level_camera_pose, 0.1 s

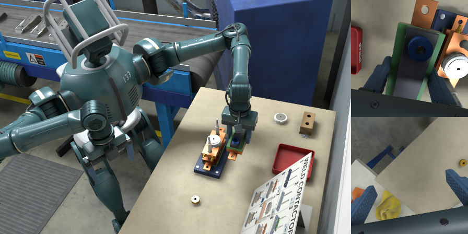R -269 799 644, 0 100 0, 80 0 60, 110. L 120 936 846, 0 100 0, -92 0 39, 54. Base. Camera 1076, -8 69 72, 99 11 0
R433700411500600500580500560110 L530734461500600500408500539054 B500500500

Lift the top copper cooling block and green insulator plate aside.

R432700411 L533743460500600500408500539044
